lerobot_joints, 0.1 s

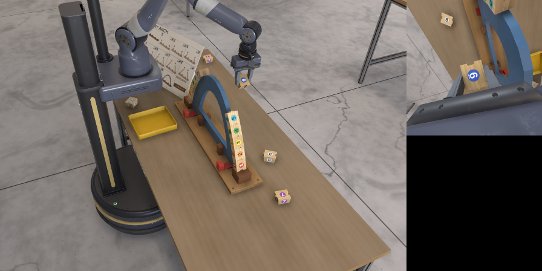R joints 47 45 65 1 72 -136, 425 -384 329, -3 5 -100, -100 1 3, 43. Torso joints 588. Base. Camera -215 -1501 1170, 29 69 -67, 93 -38 1
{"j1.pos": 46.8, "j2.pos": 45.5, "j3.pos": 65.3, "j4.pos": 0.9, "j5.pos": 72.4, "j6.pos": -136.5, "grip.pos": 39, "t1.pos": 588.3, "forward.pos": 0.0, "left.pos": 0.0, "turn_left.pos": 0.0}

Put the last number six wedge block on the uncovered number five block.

{"j1.pos": 54.2, "j2.pos": 48.0, "j3.pos": 57.9, "j4.pos": 3.4, "j5.pos": 80.7, "j6.pos": -144.8, "grip.pos": 30, "t1.pos": 588.3, "forward.pos": 0.1, "left.pos": 0.1, "turn_left.pos": 0.0}
